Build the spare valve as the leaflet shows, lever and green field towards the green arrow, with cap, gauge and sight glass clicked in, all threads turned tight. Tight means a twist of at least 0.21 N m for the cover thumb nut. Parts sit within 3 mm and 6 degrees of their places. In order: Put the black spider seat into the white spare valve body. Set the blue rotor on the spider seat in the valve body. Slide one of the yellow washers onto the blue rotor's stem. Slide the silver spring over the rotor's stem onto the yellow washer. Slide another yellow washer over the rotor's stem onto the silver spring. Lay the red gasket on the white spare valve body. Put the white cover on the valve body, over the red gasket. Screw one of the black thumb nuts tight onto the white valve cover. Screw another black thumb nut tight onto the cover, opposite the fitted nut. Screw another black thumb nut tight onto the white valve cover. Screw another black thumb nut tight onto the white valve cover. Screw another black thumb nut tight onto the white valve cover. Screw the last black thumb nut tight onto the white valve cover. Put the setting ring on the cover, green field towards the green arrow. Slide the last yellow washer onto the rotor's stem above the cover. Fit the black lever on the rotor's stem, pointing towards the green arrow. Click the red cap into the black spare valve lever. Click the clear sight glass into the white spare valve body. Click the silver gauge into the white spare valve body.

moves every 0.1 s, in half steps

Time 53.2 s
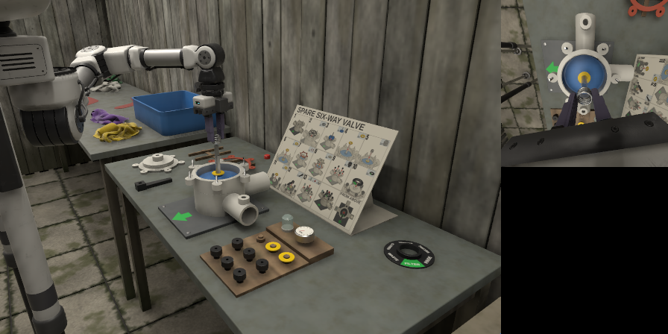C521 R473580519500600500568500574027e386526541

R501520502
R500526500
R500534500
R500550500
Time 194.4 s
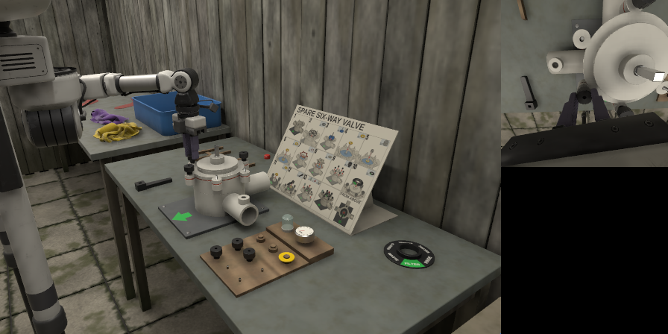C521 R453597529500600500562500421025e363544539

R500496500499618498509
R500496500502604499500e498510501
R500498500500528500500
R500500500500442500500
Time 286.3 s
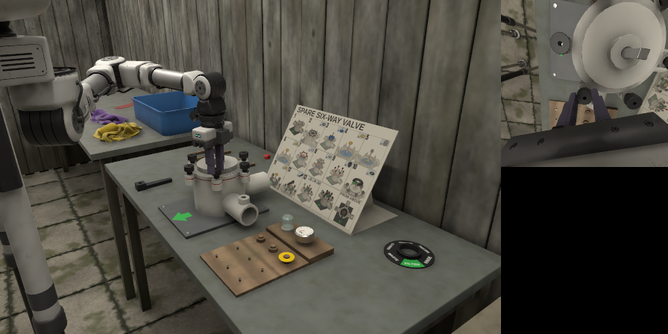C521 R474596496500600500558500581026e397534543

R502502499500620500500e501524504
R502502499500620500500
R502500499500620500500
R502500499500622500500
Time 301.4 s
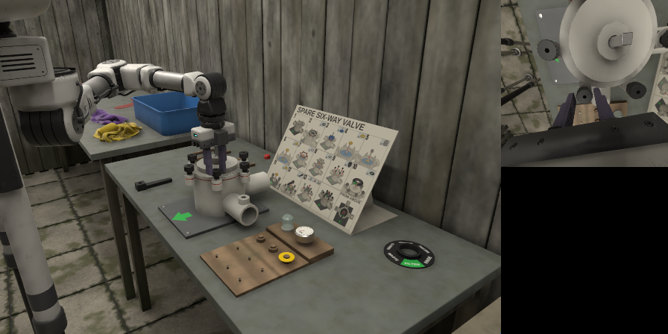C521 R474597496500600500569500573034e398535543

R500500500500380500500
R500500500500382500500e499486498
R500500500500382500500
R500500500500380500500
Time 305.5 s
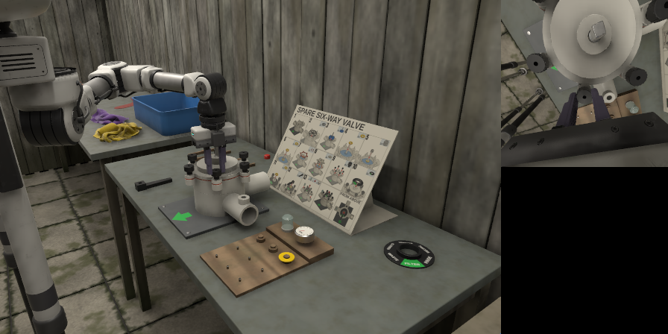C521 R474597496500600500595500531026e398537543

R500496500500620500500e502518501
R500496500500620500500
R500496500500620500500
R500496500500618500500
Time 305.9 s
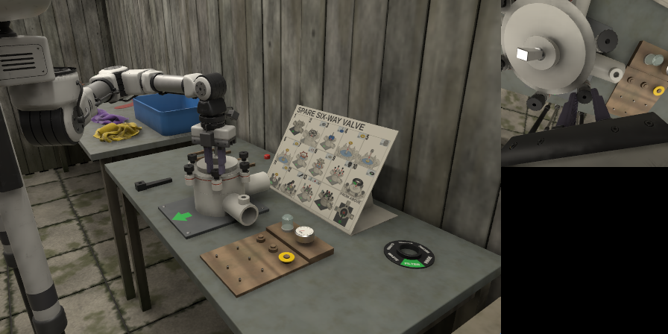C521 R474597496500600500587500450026e398540544

R500496500500618500500
R500496500500618500500
R500496500500620500500
R500496500500620500510e504514499
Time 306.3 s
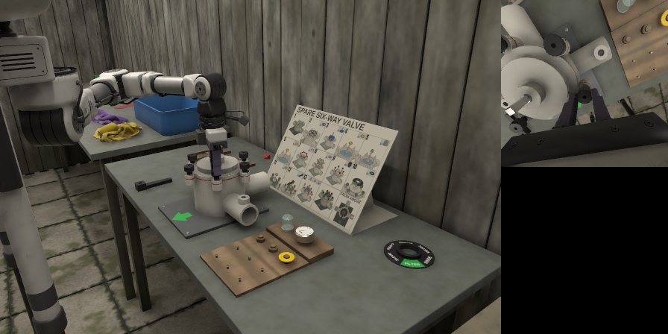C521 R474597496500600500521500402026e398543544

R500494500500620500508
R500494500500604500500
R500494500500526500500
R500498500500440500500
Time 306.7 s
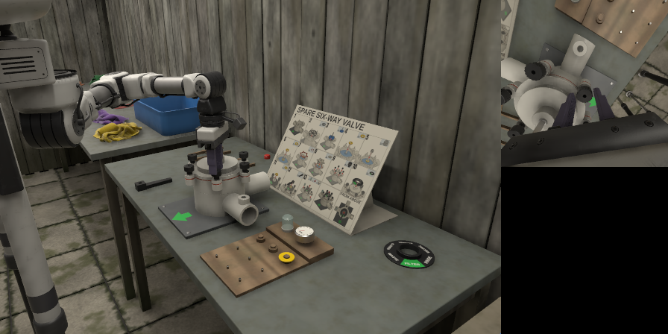C521 R474596496500600500479500402034e398545544

R500502500500392500500
R500502500500382500500e500492500
R498500501500382500500
R500500500500380500500
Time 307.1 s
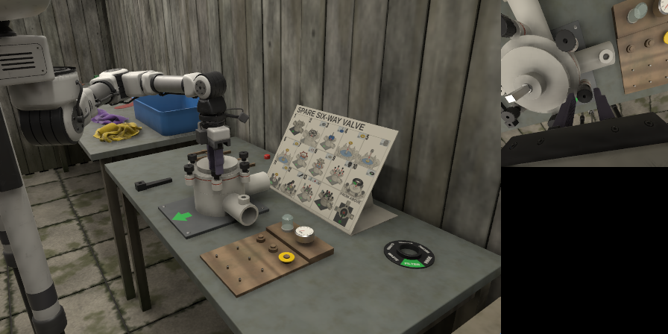C521 R474596496500600500557500418034e398542544

R500502500498380501500
R500500500500382500500
R500500500500382500500e496492501
R499500498500382500500
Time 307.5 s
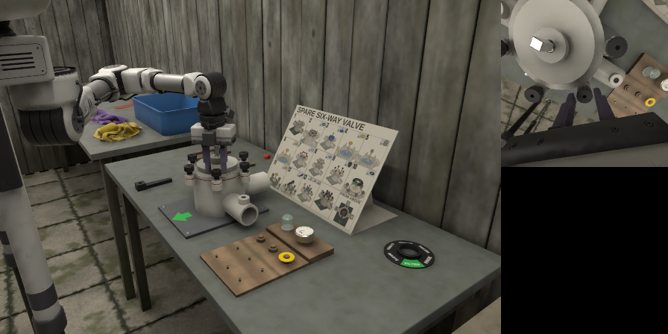C521 R474596496500600500599500487034e398540544

R500500500500380500500
R500500500500380500500
R500498500500380500500
R500500500500382500500
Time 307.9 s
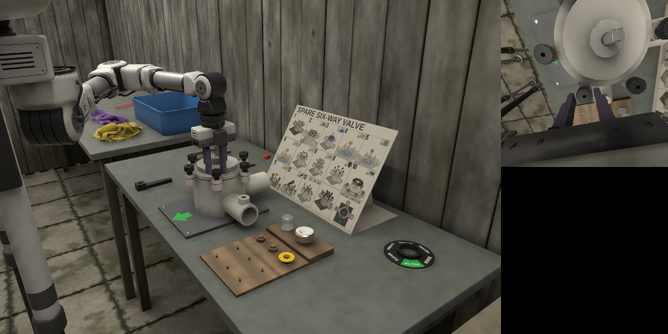C521 R474596496500600500582500557034e398536543

R500500500500382500500
R500500500500382500500e498488499
R500500500500380500500
R500500500500380500500
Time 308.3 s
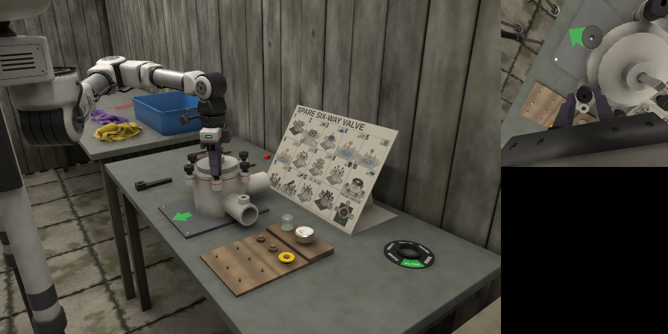C521 R474597496500600500513500599034e398533543

R500498500500380500500
R500498500500382500500
R500500500500382500500e499482496
R500502500500382500500
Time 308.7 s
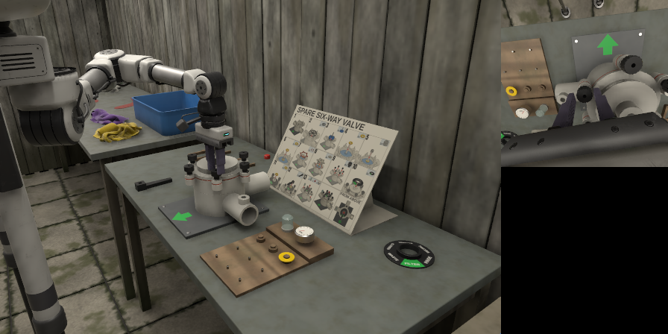C521 R474596496500600500427500569034e398529542

R500500500500380500500
R500498500500380500500
R500500500500382500500e500476494
R500500500500382500482
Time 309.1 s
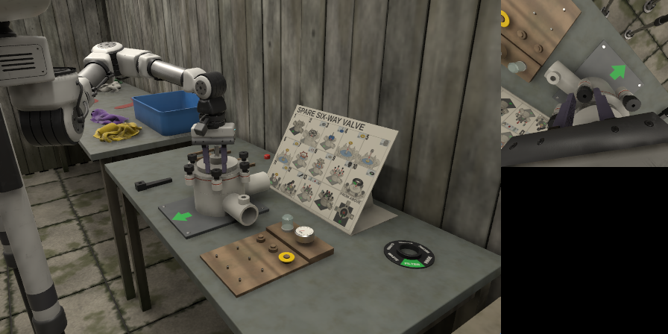C521 R474596496500600500400500503034e397524541

R500500500500382500500e502478493
R500500500501388502500
R499500498500428500500
R500500500500470500500
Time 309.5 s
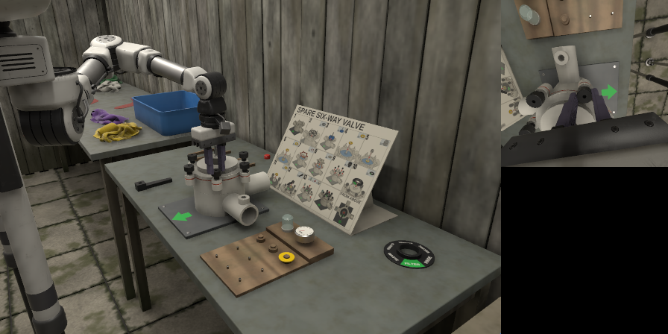C521 R474596496500600500424500435026e398519539

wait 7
R500502500
hold
hold
R500502500500546500500
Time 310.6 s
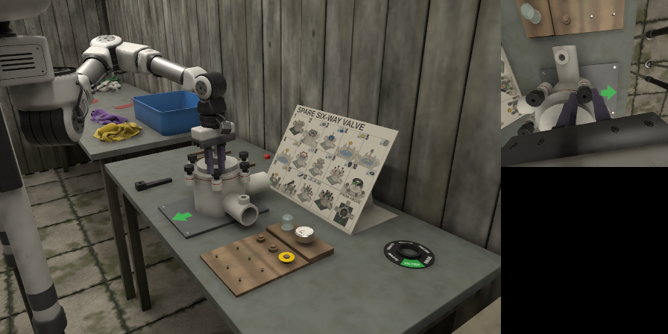C521 R474596496500600500423500436026e398519539

R500502500500592500500
R500502500500618500500
R500502500500620500500e498532509
R500502500500620500500
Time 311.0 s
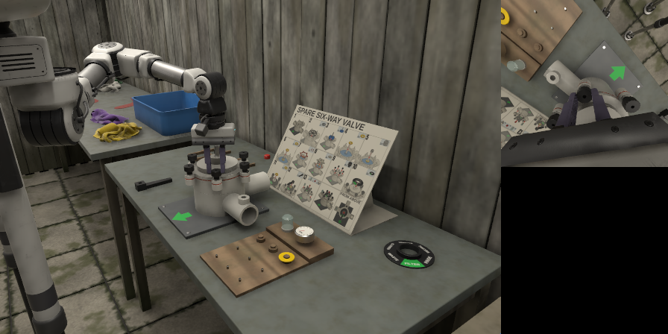C521 R474596496500600500401500510026e398524541

R500502500500620500500
R500500500500620500500
R500500500500620500500
R500500500500620500500
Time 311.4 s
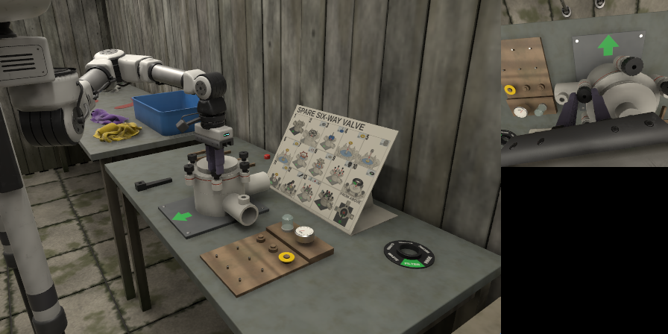C521 R474597496500600500441500581026e398529542

R500500500500620500500
R500500500500618500500
R500500500500618500500
R500500500500620500500e501526504
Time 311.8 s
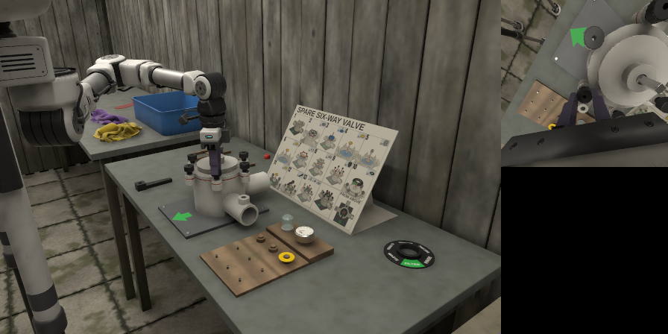C521 R474597496500600500520500598026e398532543

R500500500500620500500
R500500500500618500500
R500500500500618500500
R500500500500620500500
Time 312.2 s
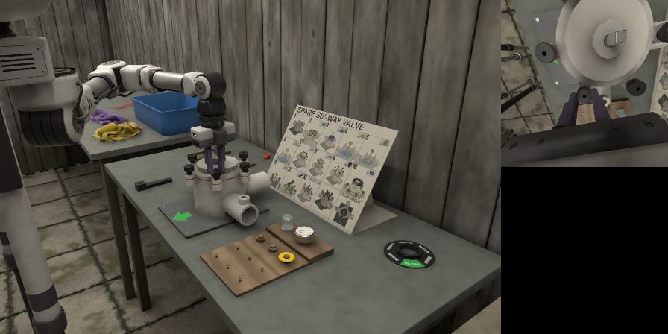C521 R474597496500600500586500552025e398537543

R500500500500622500500
R500500500500622500500
R500500500500624500500
R499500498500624500500
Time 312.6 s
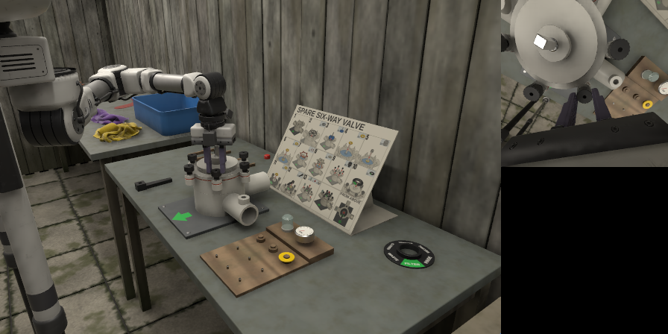C521 R474597496501600500598500482028e398539544

R499500498500624500500
R500500500500622500500
R500500500500614500500e502520501
R500500500500576500500
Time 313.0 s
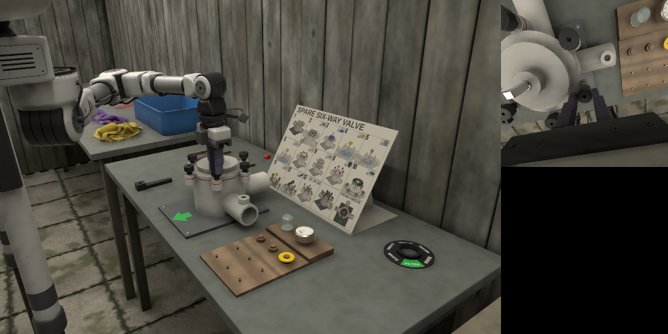C521 R474597496500600500547500412027e398543544

R500500500500534500500
hold
hold
R500500500502546499500
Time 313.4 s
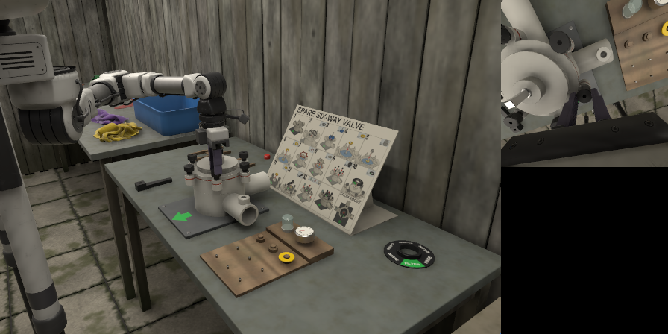C521 R474597496500600500539500408026e398543544

R500500500502586499500
R500500500500572500500
hold
hold
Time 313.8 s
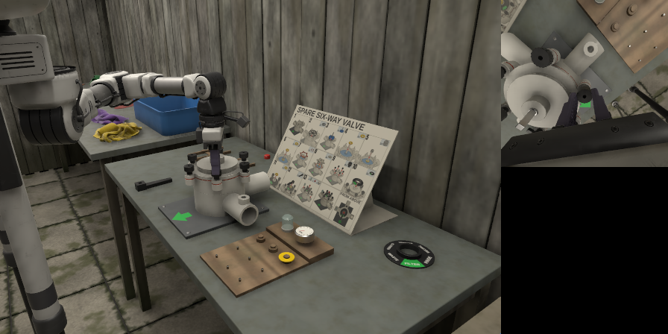C521 R474597496500600500502500400027e398544544

hold
R500500500500504500510
R500500500500504500508
hold
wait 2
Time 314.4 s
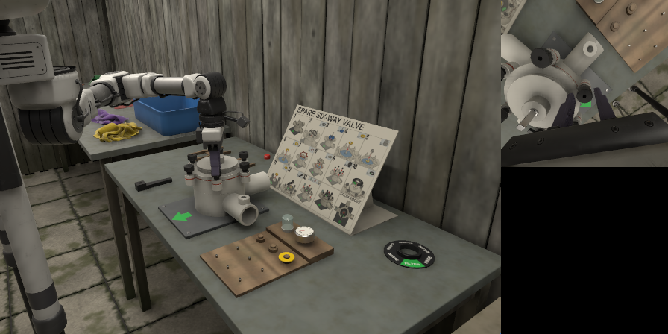C521 R474597496500600500501500400034e398544544

hold
hold
hold
R500470500
R500446500
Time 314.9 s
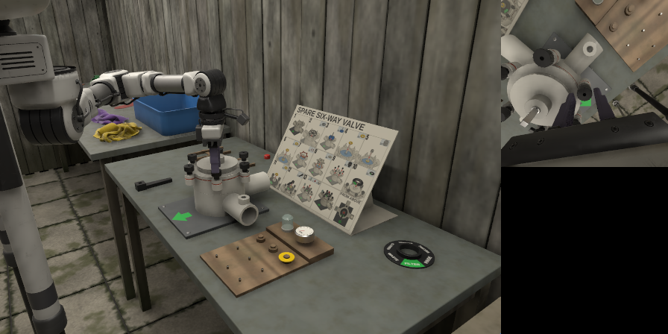C521 R474593496500600500500500400034e398543544

R500454500
R499482498
R500498500
hold
B501500500
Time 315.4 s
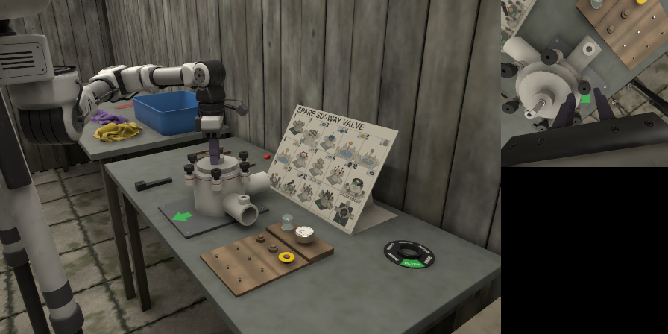C521 R474589496500600500500500400034e398540544

B506495500
B516486500
B528476500
B538469500
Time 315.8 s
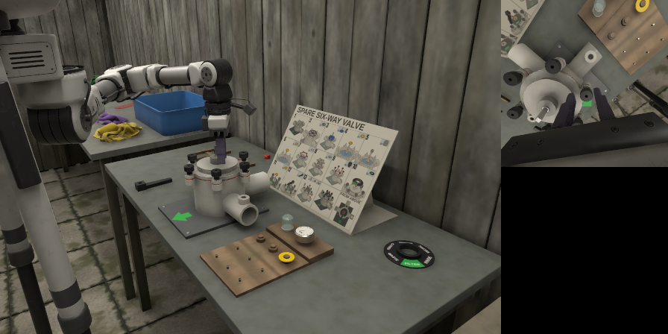C521 R479588496501600500500500400034e406540544

B543465500
B543465500
B538468500
B530474500
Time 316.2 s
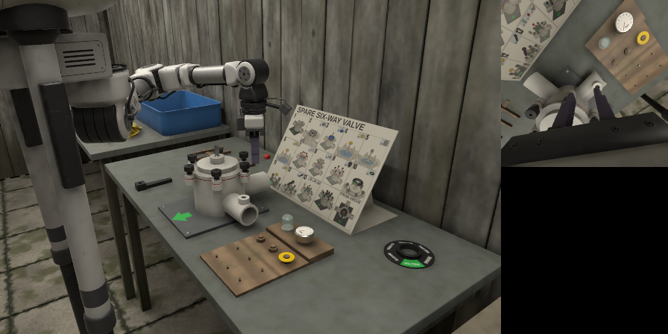C521 R502589496500600500500500400034e428540544

B520483500
hold
hold
hold
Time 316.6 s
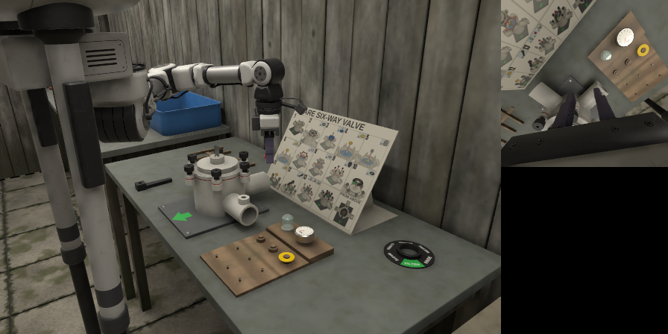C521 R511589496500600500500500400034e435540544

hold
hold
hold
hold
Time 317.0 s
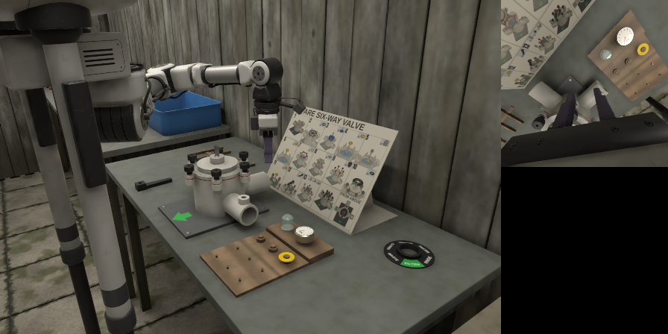C521 R510589496500600500500500400034e434540544

R536516481500484500540
R572532462500470500500
R593542449500462500500
R593542449500462500500
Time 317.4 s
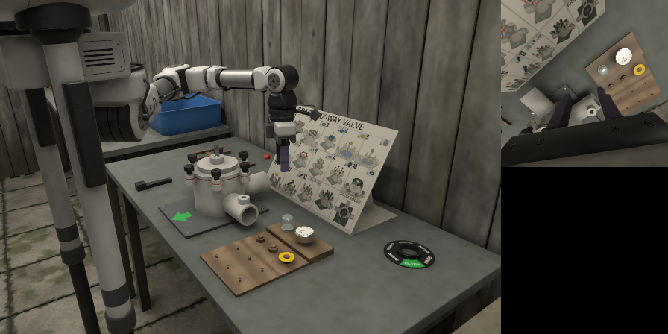C521 R522594490500600500517500401054e448541542

R591540450500462500500
R592540451500462500500
R592542451499462498500
R591542450499462498500e589528456
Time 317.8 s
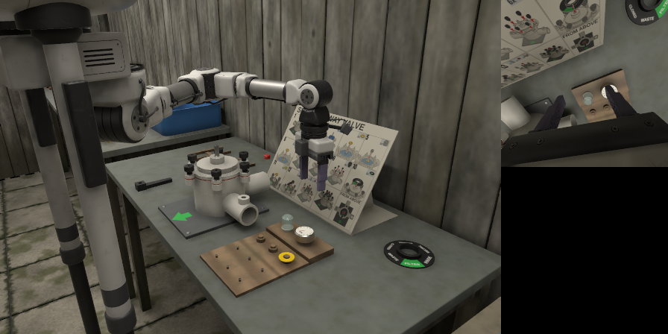C521 R541603480500600500542500409074e469543535

R589540450499460498500
R591540450500460500500
R592542451500462500500
R591542450499462498500
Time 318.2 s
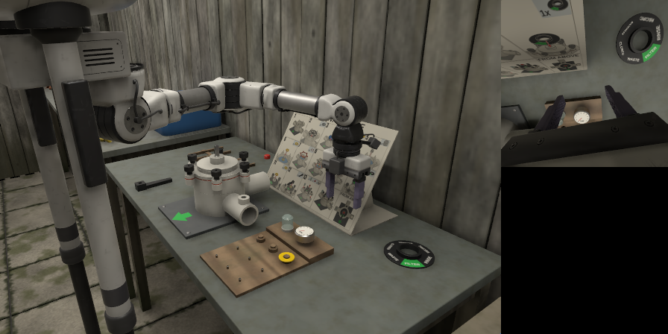C521 R557610471499600500563500422074e487548523

R592542451501462498500
R592540451499462498500
R594540451499462498500
R591540450499462498500
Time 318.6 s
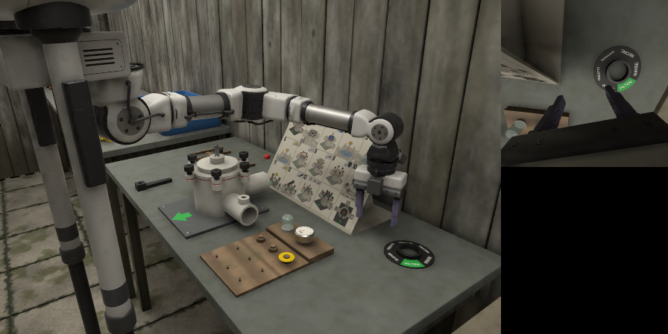C521 R578619460500600500583500444074e501552507

R591542450499462498500
R586540453500464500500
R556526471500476500500
hold
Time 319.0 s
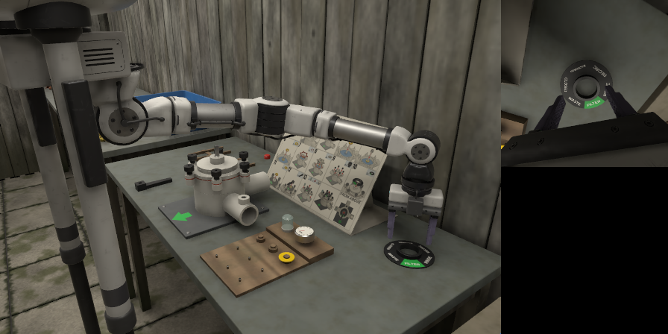C521 R593627450499600500594501465074e512556487

hold
hold
hold
hold
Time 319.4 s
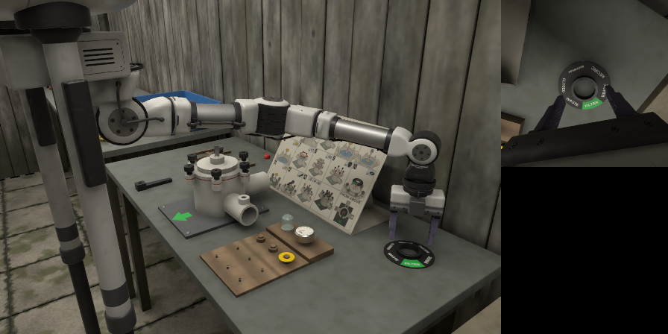C521 R594627451500600500594500466074e512556487

R500500500
hold
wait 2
R500526500
R499548498
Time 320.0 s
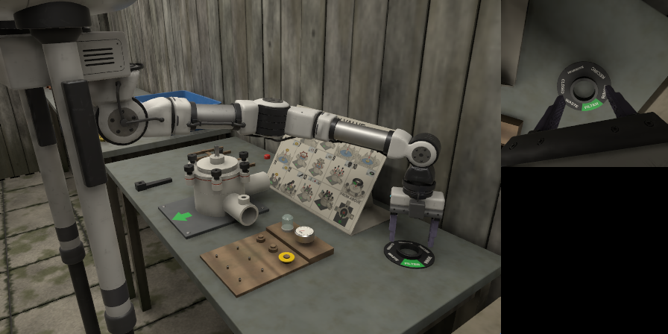C521 R594630451500600500594500466074e512557487

R499548498502500499500
R499526498
hold
hold
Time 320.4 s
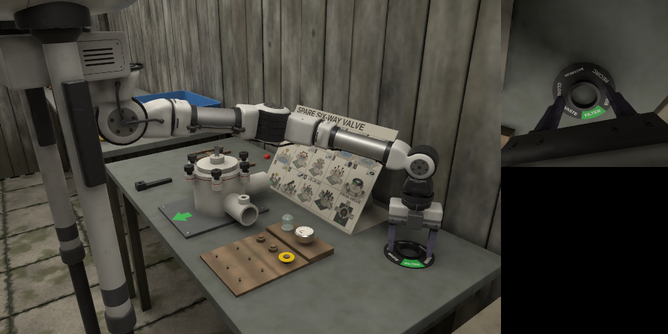C521 R594635450500600501594500466074e512560486

hold
R500500500500500500470
hold
hold
hold
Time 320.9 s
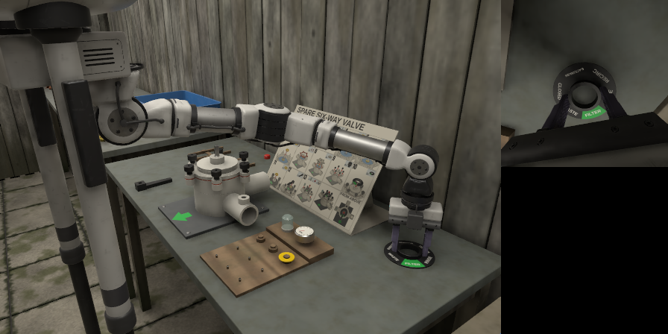C521 R594635451500600501594500466056e512560486

hold
hold
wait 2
R495470504500502500500
R488438510500506500500
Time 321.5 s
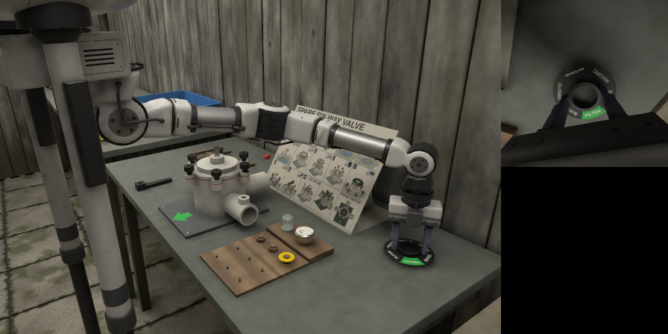C521 R593631451500600501594500465056e512559487

R475412520500516500500
R462408528498524501500
R458406534498528501500e470458566
R456406534501528502500e469460557
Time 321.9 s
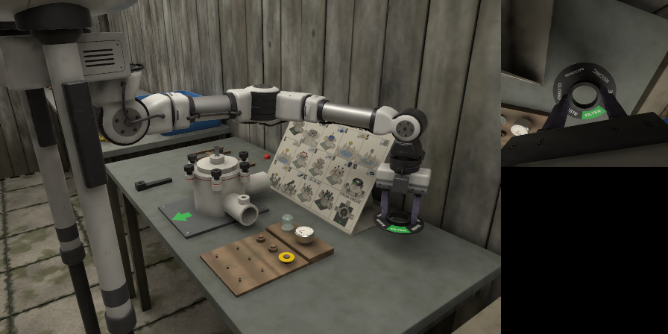C521 R586613457501600500587499450056e507550499

R455406532501528502500
R453406533500528500500
R450416536500530500500
R449428538501532502500
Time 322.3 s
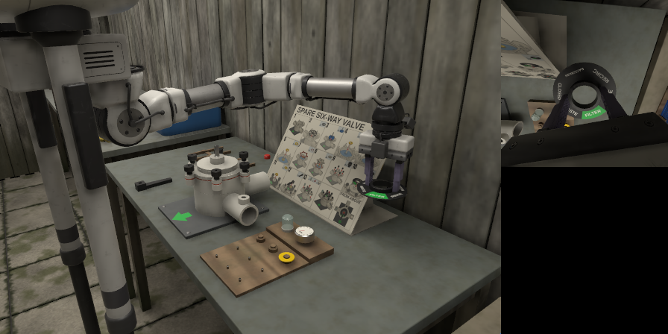C521 R576595464501600500575499433056e500542510

R448450541499534502500
R446468541499536502500
R444480542500538500500
R443484540500536500500
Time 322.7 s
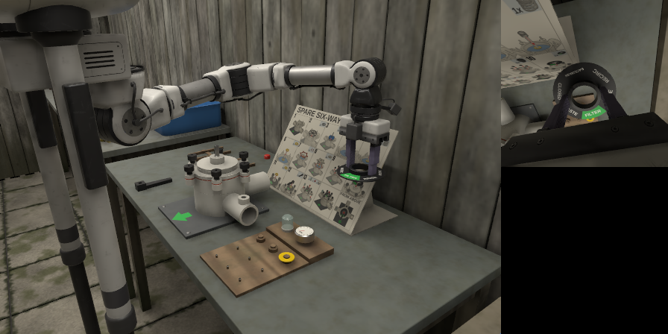C521 R566588471501600500558499418056e491538519

R447490539500532500500
R455496532501528502500
R474500518501518502500
hold
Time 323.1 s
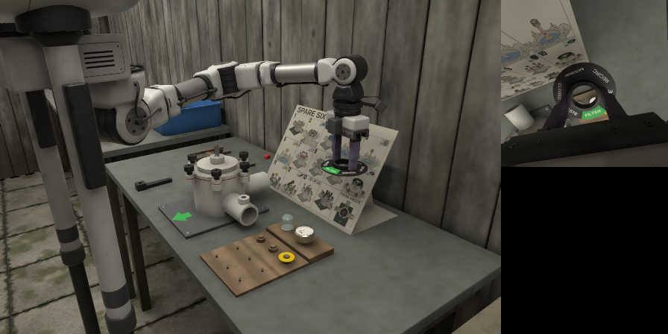C521 R557587477500600500541500409056e482538526

R500500500
R500500500
hold
B498503500
B496508500
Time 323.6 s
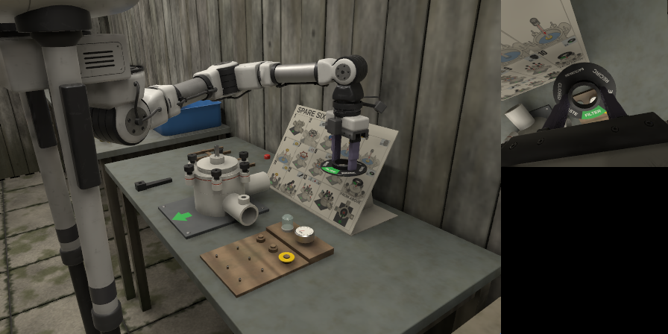C521 R557587477500600500541500409056e482538526

B492515500
B490521500
B487527500
B485531500
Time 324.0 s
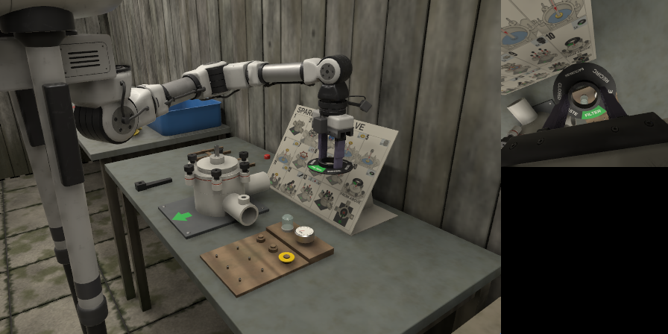C521 R548587481500600500541500409056e474538530

B482535500
B480539500
B479542500
B479543500
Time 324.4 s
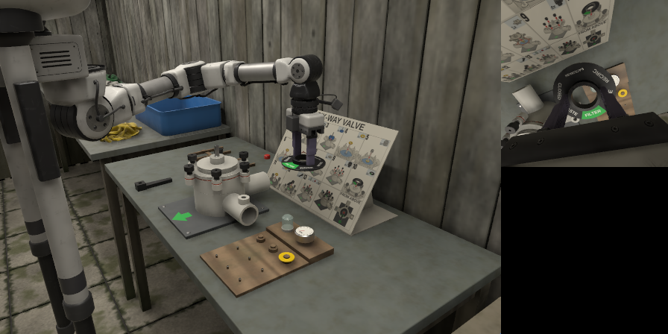C521 R531587488500600500541500409056e458538536

B478544501
B478544501
B478544500
B479542500
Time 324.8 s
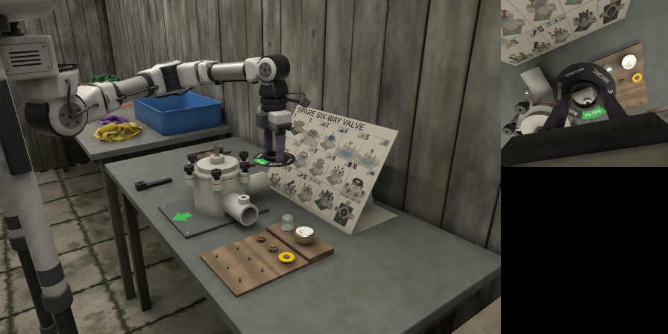C521 R512587496500600500541500409056e439538544

B480539500
B482536500
B484532500
B487527500
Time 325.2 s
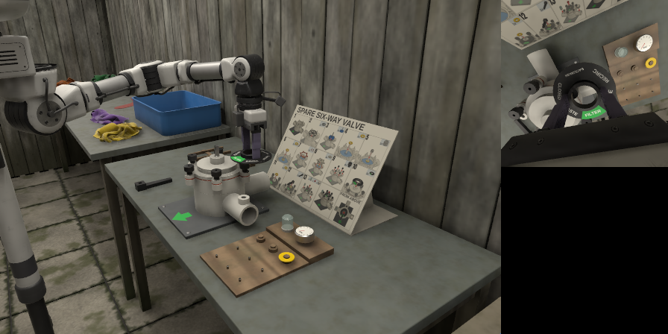C521 R497587503500600500541500409056e424538551

B489522500
B492516500
B495510500
hold
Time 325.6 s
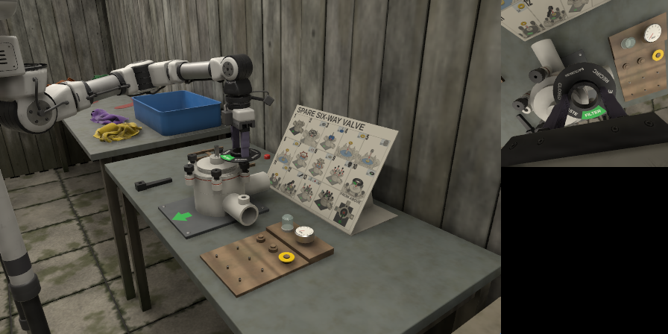C521 R491587505500600500541500409056e416538554

hold
hold
hold
hold
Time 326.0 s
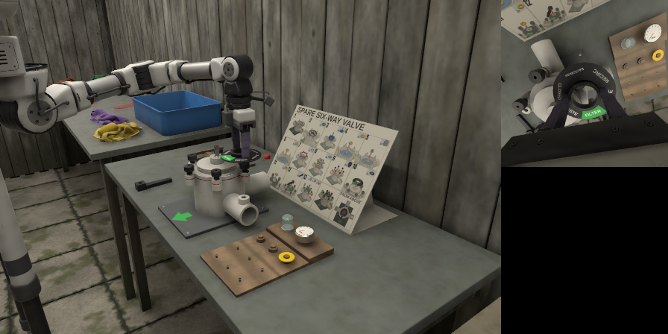C521 R492587505500600500541500409056e416538554

R498472501
R495442504
R481418514
R466414525e464442513
